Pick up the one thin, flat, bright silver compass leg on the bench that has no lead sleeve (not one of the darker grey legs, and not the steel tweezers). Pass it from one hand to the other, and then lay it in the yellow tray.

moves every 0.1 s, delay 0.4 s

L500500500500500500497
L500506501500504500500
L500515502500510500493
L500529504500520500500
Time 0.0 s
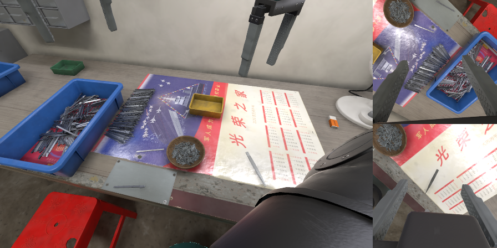C548 R540545332501600501584499554080e592495289 L460524317499600500416499446080e438477255

L501542505500529500494
L501551506500533500500e485519509
L501553506500534500493e487521510
L500553505500534500500e487524511
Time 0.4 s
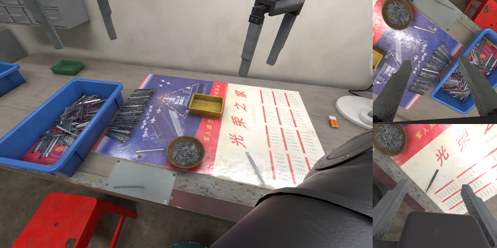C548 R540545332501600501584499554080e592495289 L460527318499600500412499452070e437478255

L500553505501534500494e488526511
L500552505501535500500e490527511
L501552504500535500493e493529512
L501553503500534500500e494530511
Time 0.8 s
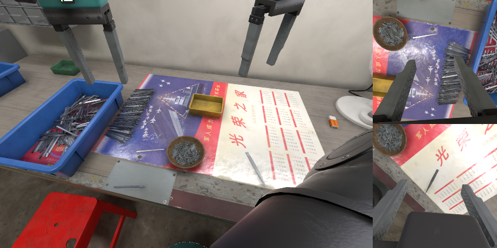C548 R540545332501600501584499554080e592495289 L460550320499600500400499504057e431486259

L500553503500534500493e495531510
L500553503500535500500e497533510
L500553503500535500494e499534509
L500549501500534500500e500529506
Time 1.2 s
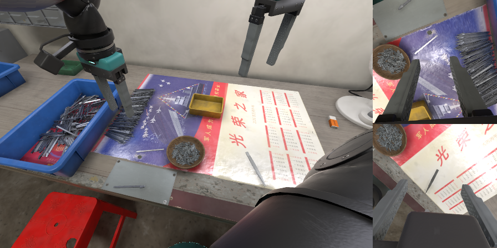C548 R540545332501600501584499554080e592495289 L461573322500600500415500553044e426498264

L499541501501534500500
L500530501501529500500
L500520500500520500500
L500510500500511500500
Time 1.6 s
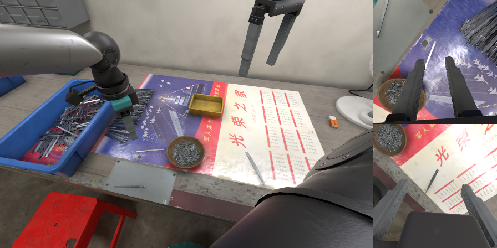C548 R540545332501600501584499554080e592495289 L461596323500600499453501588030e425513269

L499503500500504500497
hold
hold
hold
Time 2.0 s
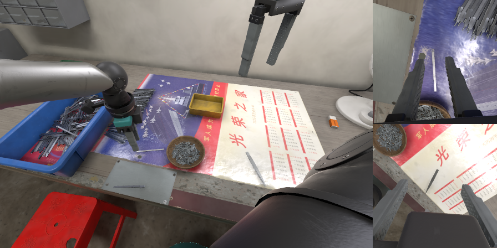C548 R540545332501600501584499554080e592495289 L461608323500600500488500599030e426522270

hold
L502506499
L504513498
L504518498
L502518500
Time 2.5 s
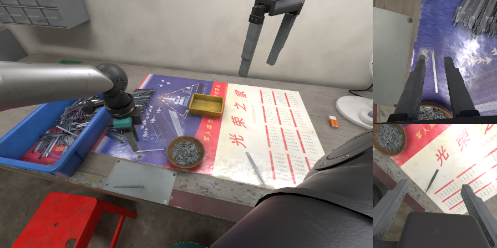C548 R540545332501600501584499554080e592495289 L461608323500600500490500599027e426523270

L501514500
L501508500
L500504500
hold
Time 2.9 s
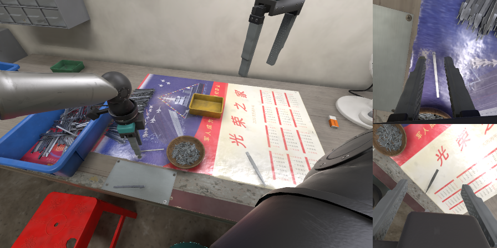C548 R540545332501600501584499554080e591495289 L462614322500600500489500599027e426526271

hold
L500502500500500500473
hold
hold
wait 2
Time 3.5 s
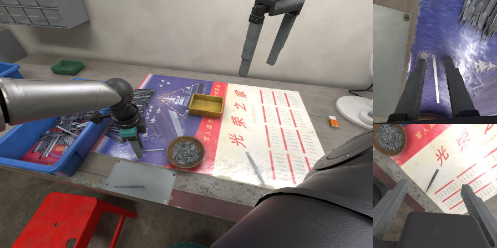C548 R540545332501600501584499554080e591495289 L462616323500600500489500599027e427528271

hold
R499501500 L500501499500501500500
R492506500501497501500 L500498499500502500500
R482512500503493502500 L500492499500503500500e500491500
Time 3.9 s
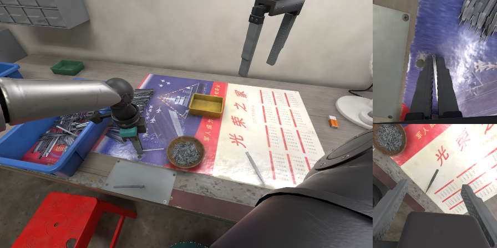C548 R540545332501600501584499554080e591495289 L462616323500600500489500599004e427528272

R469521499505487504500 L500481501500505500500
R459528499506484506500 L502473503500507500500
R454532500506483507500 L503470505500507500500
R453532500506482507500 L504469508500507500500
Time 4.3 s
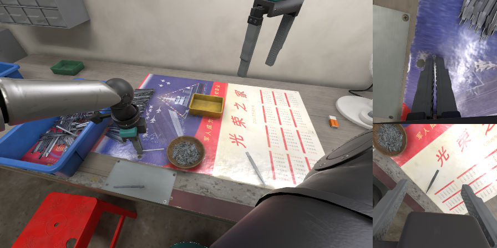C548 R539546332500600501584499555080e591495290 L462616322500600500491500600003e427528271

R453533500506482508500 L506471511499507500500
R453533501505482508500 L508473514499507500500
R454533502504482509500 L510477518500507500500
R456533503504482509500 L511481521500508500500
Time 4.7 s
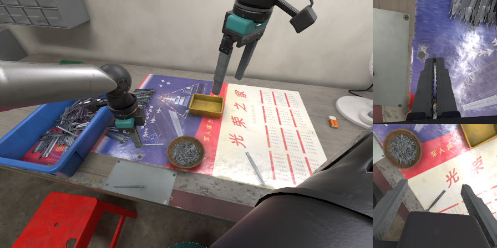C548 R523557332492599508570499572080e587495296 L463606324500600500500500600003e427522271

R462530504504482510500 L511487520500508500500
R468526504503483509500 L510492518500507500500
R478518504503487507500 L507496513501505500500
R487511504502492505500 L505498508501503500500
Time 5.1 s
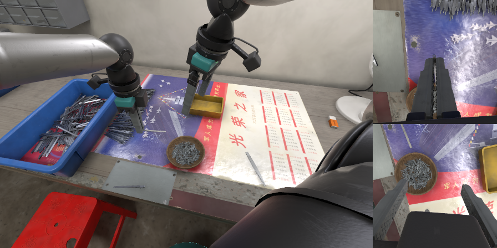C548 R502572333479597511548500588080e576494305 L466595330500600500510500599003e432519273

R494504502501496503500
L501500501
R500500500
hold
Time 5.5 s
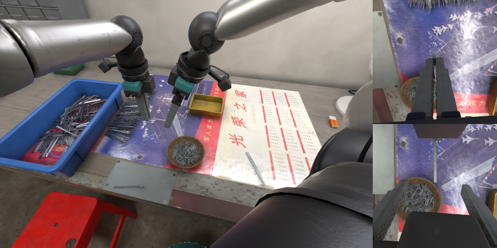C548 R489583334466594509525500597080e568497313 L470591337500600500520500598003e441520276

R500501501500500500460
R497503502500500500460
R494507504500499500460
R493510504500499500460
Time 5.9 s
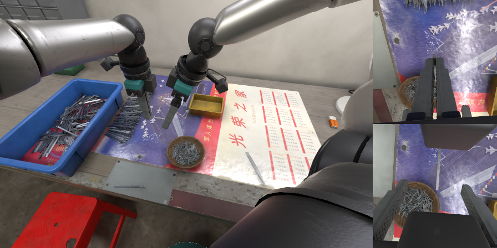C548 R487584334464593508522500598080e568499314 L471590338500600500522500598003e443521277

R493511504500499500460
R495509502
R498506501
hold
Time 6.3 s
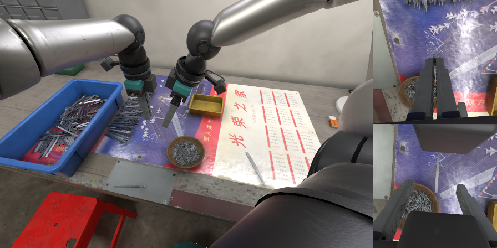C548 R486586335464593508521500598060e566499315 L471590338500600500521500598003e443521277

hold
R500500500500500500480
hold
hold
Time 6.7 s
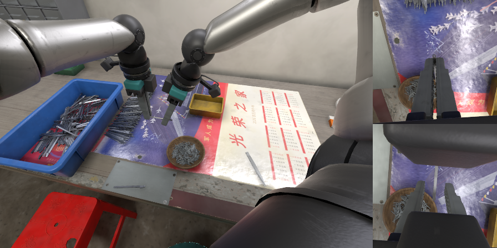C548 R484590336463593508520500598024e562500317 L471590338500600500521500598003e443521277

hold
hold
hold
L500500500500500500525
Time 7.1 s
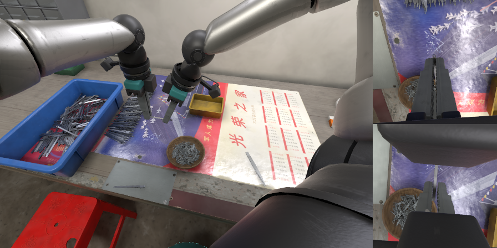C548 R484590336463593508520500598004e562500317 L471590338500600500521500598003e443521277

hold
hold
hold
hold
hold
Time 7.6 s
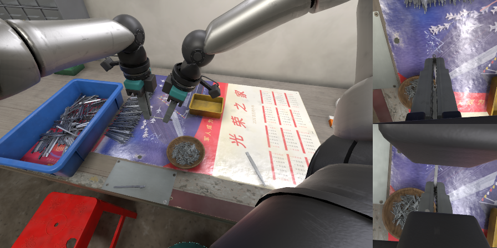C548 R484590336463593508520500598003e562500317 L471590338500600500521500598008e443521277

R503500503 L499495500
R508500508 L497486500e499491499
R517500516500500499500 L488477499e493484496
R529500526 L474469497e484481493
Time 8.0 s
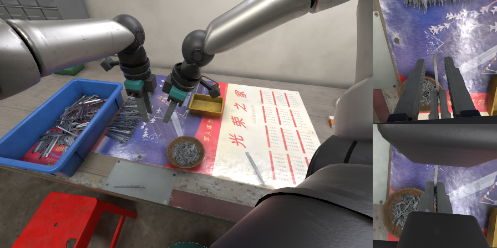C548 R484590336463593508520500598003e562500317 L471590338500600500521500598028e443521277

R537501534500501498500 L462468496e477482489
R541502537 L456473495e475486488
R541503538500501498500 L456480494e476491488
R541504538500501498500 L460486495e481494490
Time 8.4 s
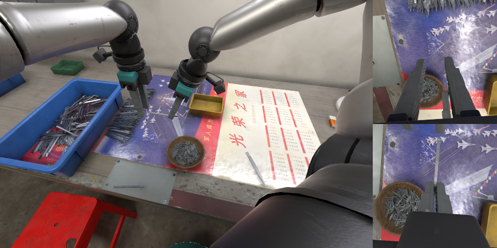C548 R489589341464593508520500598003e566502316 L467583338500600500521500598028e441517276

R542506538500500497500 L469491496
R542509538500500497500 L480495498
R537512535500501498500 L490497499
R531516529500501498500e490505508 L496499500
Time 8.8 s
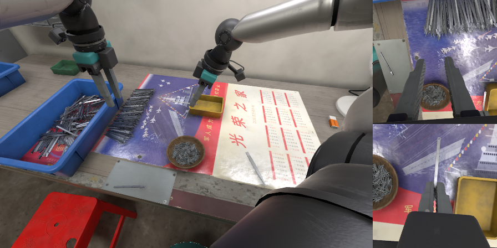C548 R507590357466594507522500598003e576509313 L449572336500600500521500598028e431511271

R522516520e489501507
R511514511501500498500e492502505 L500500500
R505510504
hold
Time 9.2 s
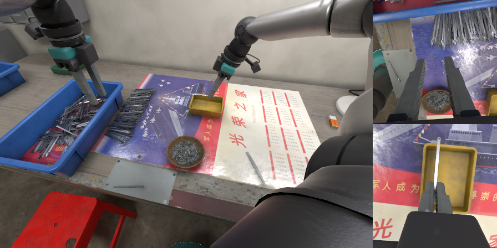C548 R524594372469595506523501597003e576514314 L441570335500600500521500598028e426510269

R500501500
hold
hold
R498510499
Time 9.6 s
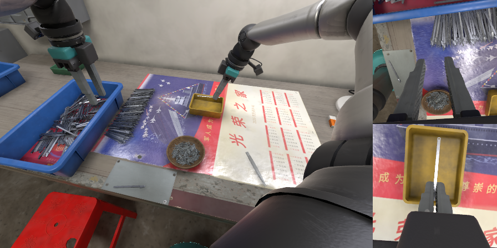C548 R528600376471595507522500597003e573515316 L441570335500600500521500598028e427510269

R497520498
R498526499e489505507
R500526500e486503508
R500520500e487501507
R500513500e489497504
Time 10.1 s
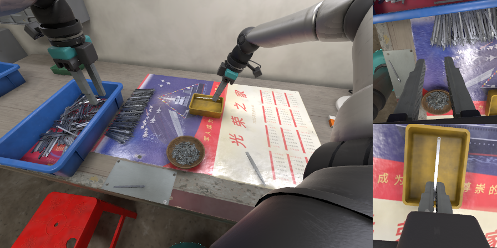C548 R528603376471595507522500597003e572516317 L441570335500600500521500598028e427510269

R500506500e493498503
Re497500502
R501500500
hold
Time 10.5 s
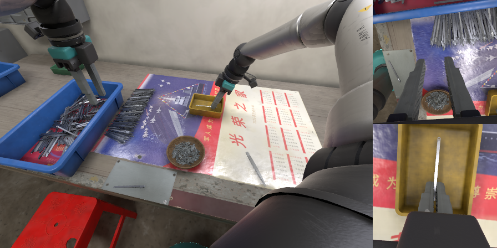C548 R527612376470595507522500598003e567518320 L441570335500600500521500598028e427510269

R500500500500500500515
R500500500
hold
hold
R500499500
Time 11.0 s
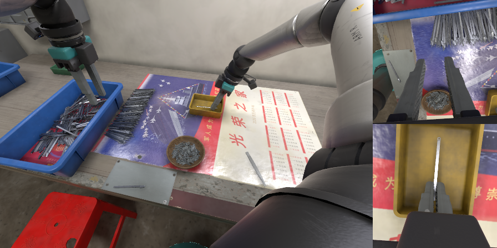C548 R527613376470595507522500598003e566517321 L441570335500600500521500598028e427510269

R500493500
R500485499
R500471496
R499459493
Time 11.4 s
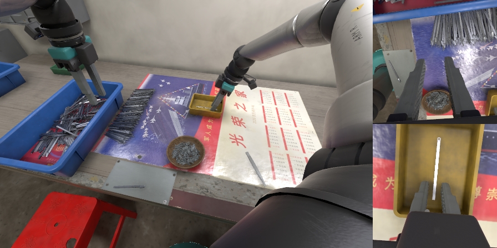C548 R527613376470595507522500598018e566517321 L441570335500600500521500598028e427510269

R500454487
R501455481e517472480
R501460475499499500500e517474478
R500467473
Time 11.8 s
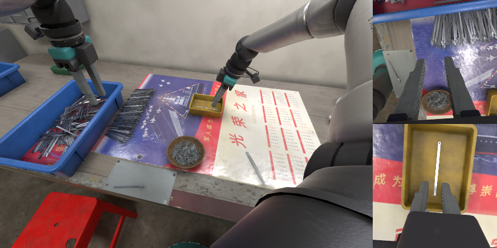C548 R527604375470595507522500598018e568513319 L441570335500600500521500598028e427510268

R501479478
R501489485
R500496492
hold
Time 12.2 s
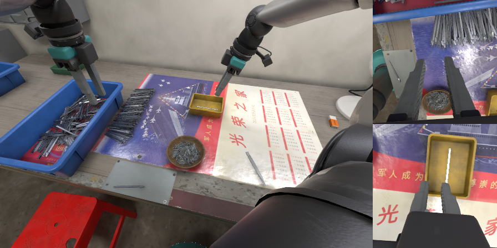C548 R528585366471595507522499598018e576501310 L441570335500600500521500598028e427510269

hold
hold
hold
hold
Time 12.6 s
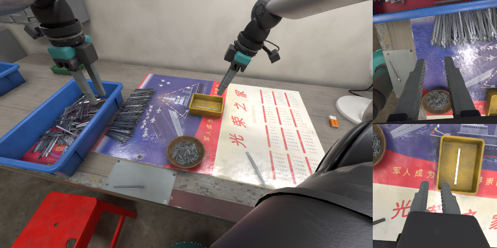C548 R528581361471595507522500598018e580497305 L441570335500600500521500598028e427510269

hold
hold
hold
hold
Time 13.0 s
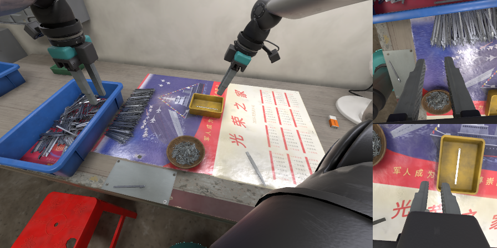C548 R528581361471595507522500598018e580497305 L441570335500600500521500598028e427509269

hold
hold
hold
hold
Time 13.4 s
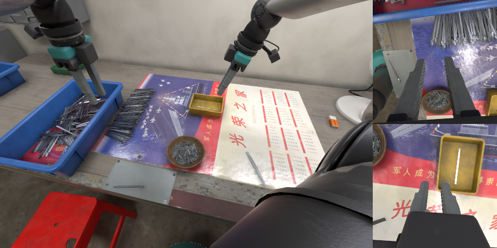C548 R528581361471595507522500598018e580497305 L441570335500600500521500598028e427509269

done
